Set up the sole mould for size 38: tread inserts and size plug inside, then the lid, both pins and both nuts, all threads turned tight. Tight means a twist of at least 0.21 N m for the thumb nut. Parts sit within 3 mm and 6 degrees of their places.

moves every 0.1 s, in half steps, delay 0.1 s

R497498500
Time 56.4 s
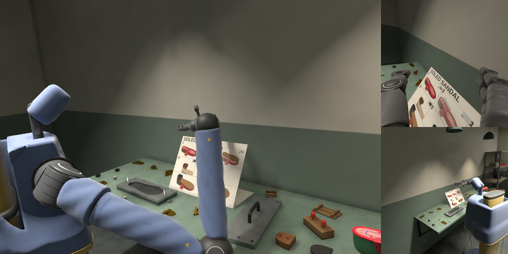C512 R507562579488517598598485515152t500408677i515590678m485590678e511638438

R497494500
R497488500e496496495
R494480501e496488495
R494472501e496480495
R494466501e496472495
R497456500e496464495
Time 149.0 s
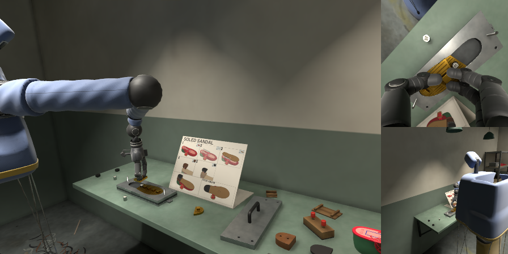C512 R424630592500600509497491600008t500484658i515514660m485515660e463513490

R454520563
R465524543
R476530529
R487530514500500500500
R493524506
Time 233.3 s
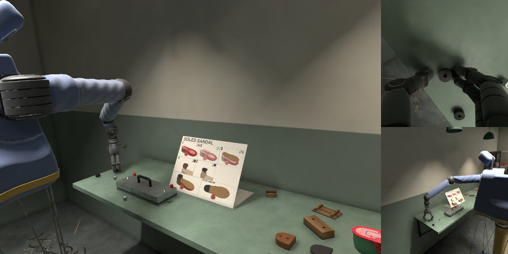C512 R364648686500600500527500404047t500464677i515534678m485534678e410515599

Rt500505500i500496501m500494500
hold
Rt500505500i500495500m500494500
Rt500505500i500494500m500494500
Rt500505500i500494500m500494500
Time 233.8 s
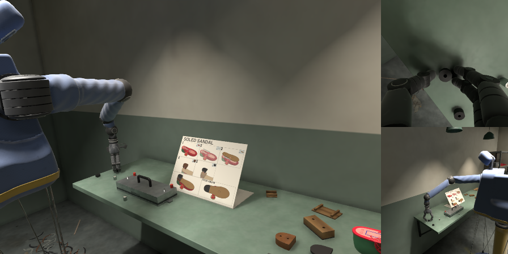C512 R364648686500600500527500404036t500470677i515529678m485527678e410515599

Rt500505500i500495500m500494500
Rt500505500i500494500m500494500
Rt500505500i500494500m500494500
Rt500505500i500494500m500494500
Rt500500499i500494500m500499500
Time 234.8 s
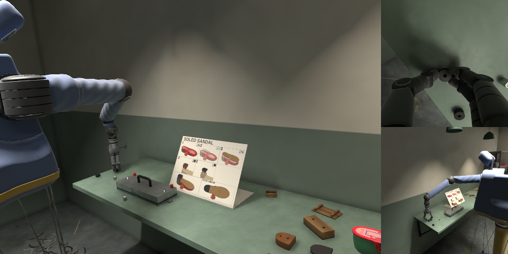C512 R364648686500600500527500404020t500477676i515519678m485520678e410515599

R500484497t500508498
R500476497
R497472498
R498472499
R500472497
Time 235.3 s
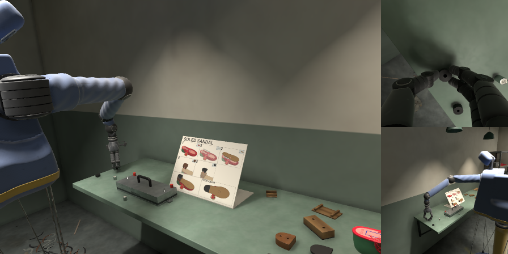C512 R364643686500600500527500404020t500477677i515519678m485520678e412511598

R501478498
hold
hold
hold
R502476491500496500500
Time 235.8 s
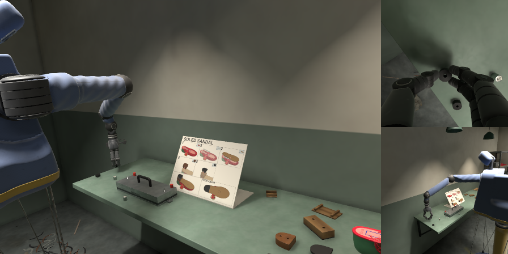C512 R364641686500600500527500404020t500477677i515519678m485520678e412509598

R506454485500488500500
R517438468502474501500
R521440451502460501500
R531446441500452500500
R531458438498450499500t500509497i500494498m500491498
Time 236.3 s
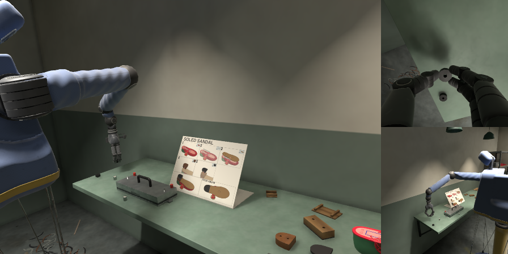C512 R369628677500600501551501414020t500477677i515519678m485520678e424495594

R530468440497448500500t500510496i500493497m500491497
R529474442499446502500t500511496m500490497
R529478442499446502500e535450476
R527480443498448499500i500493498
R525482446498448499500
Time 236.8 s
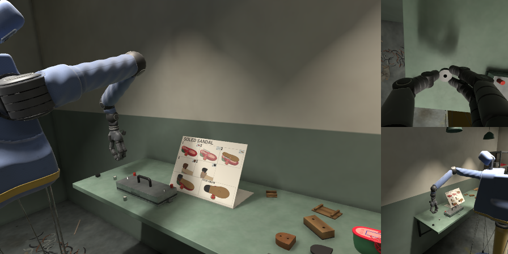C512 R377622662500600501584500446019t500478676i515519678m485520679e435480587

R525486446500448500500
R527488448499448502500
R525490446497448500500
R525490446498448499500
R526490445498448499500
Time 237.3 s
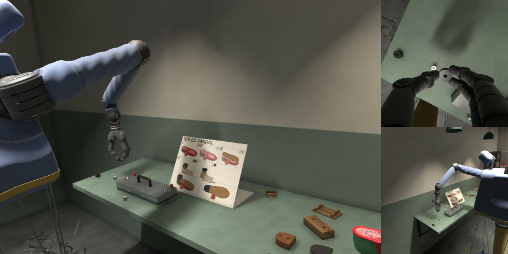C512 R384619648500600501600500491019t500478676i515519678m485520679e442470580

R527492443500448500500
R527494443500448500500
R530496440498448499500
R531498438498448499500e516468475
R532502434498448499500
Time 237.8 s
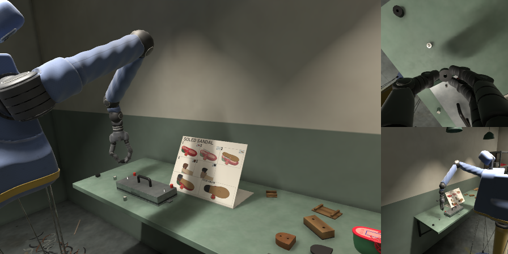C512 R392619633501600501593499538019t500478676i515519678m485520679e448460572

R533506430498452499500
R533512430498458499500
R532520434500468500500
R527528448497482500500
R516532465497494500500t500509497i500494498m500491497
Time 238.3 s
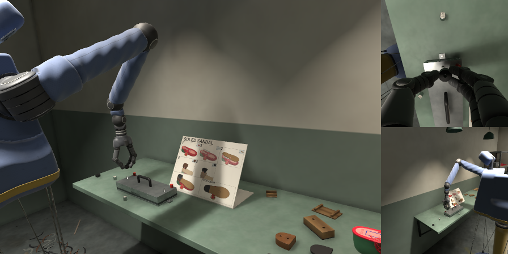C512 R401623616501600501575499566019t500478676i515519678m485520679e456457565

R506532482t500507498i500495499m500492498
R499528494
R496514499
Ri500495498
hold
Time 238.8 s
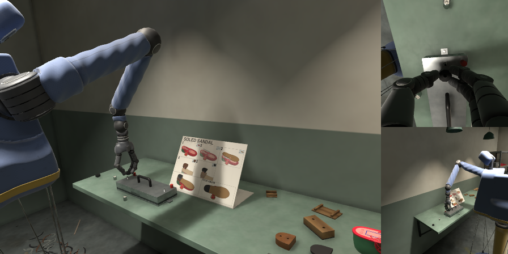C512 R402629614501600500575499566020t500477677i515519678m485520679e457461566

R498498499
hold
hold
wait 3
R494498501
hold
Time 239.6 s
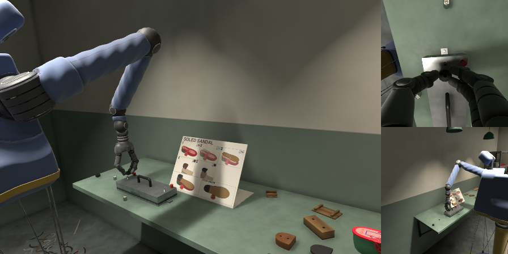C512 R402629614501600500575499566020t500477677i515519678m485520679e457461566

hold
hold
R491502506
R485506514e485508516
R481508518
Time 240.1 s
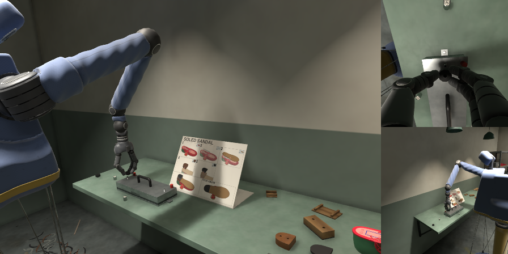C512 R401630615501600500575499566020t500477677i515519678m485520679e455462568

R482508517501500498500
R487508508
hold
R498502499
R498502499
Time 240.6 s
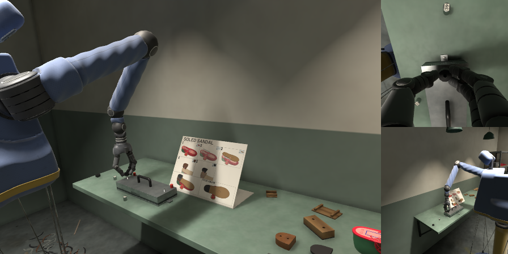C512 R399632618501600501575499566020t500477677i515519678m485520679e453464570

R497506500
R497506500
R497506500
R498508499t500509497m500492497
R498512499t500510497i500494499m500491497
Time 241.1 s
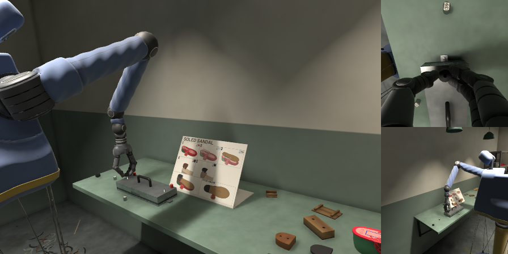C512 R399633618501600501575498566019t500477677i515519678m485519678e453465571

R498514499t500511496i500494498m500491497
hold
hold
hold
R498502499
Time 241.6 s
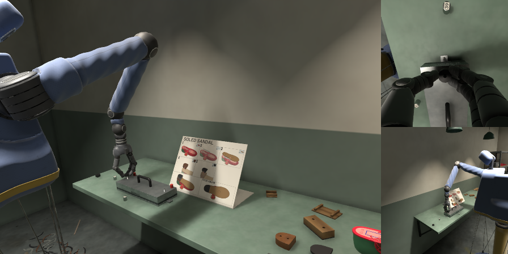C512 R399634618501600501575498566019t500477676i515518677m485519678e453465571

R498492499
R498482499
R500476497
R504476491t500507498i500496499m500493498
R509484484
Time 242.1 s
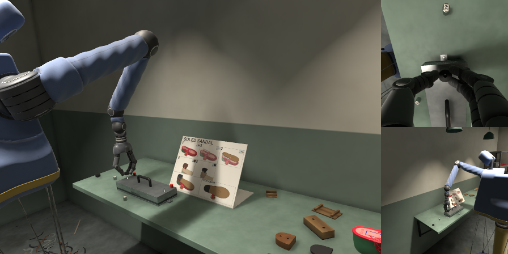C512 R399630617501600501575498566019t500477676i515519678m485520678e454462569

R510490483
R508494486
hold
R500498497
hold
